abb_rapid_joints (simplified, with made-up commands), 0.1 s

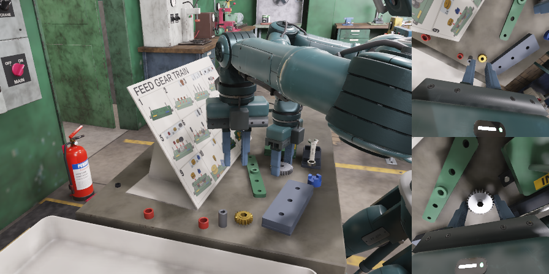R joints 105 4 -104 112 -80 73 -54, 301 51 875, 0 0 -100, -38 -93 0, 59. L joints 126 61 -112 118 -71 91 -15, 379 260 988, 0 0 -100, -94 -35 0, 22. Torso joints 316. Base. Camera 260 812 1274, 29 -88 -39, -95 -30 -2
T_ROB_R: MoveAbsJ [105.1,4.4,-103.8,111.7,-80.3,73.0,-53.8], v10, fine, tool0;
T_ROB_R: g_MoveTo 59.2;
T_ROB_L: MoveAbsJ [126.0,61.0,-111.6,118.3,-70.5,91.5,-15.5], v10, fine, tool0;
T_ROB_L: g_MoveTo 22.4;
Set_torso [316.1];
Set_base [0.0,0.0,0.0];

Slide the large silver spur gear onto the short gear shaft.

T_ROB_R: g_MoveTo 48.7;
Set_base [-0.2,0.3,0.0];
